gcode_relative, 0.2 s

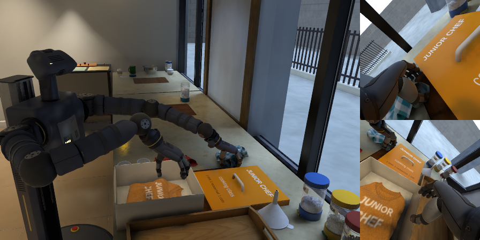R 614 -145 185, -2 0 -100, 94 35 -2, 64, tips 15 7 125, 21 86 125, 4 86 125, -12 87 122, -28 89 109. L 811 243 25, 14 3 -99, -97 -20 -15, 55, tips 15 -12 124, 21 -81 125, 4 -82 125, -12 -82 122, -28 -84 109. Base. Camera 832 -966 707, -21 91 -35, 97 23 1

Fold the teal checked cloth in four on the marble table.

T1 G91 G1 X0.0 Y0.0 Z0.0 A0.0 B0.0 C0.0 S63.7
T2 G91 G1 X0.0 Y0.0 Z0.0 A0.0 B0.0 C0.0 S45.3
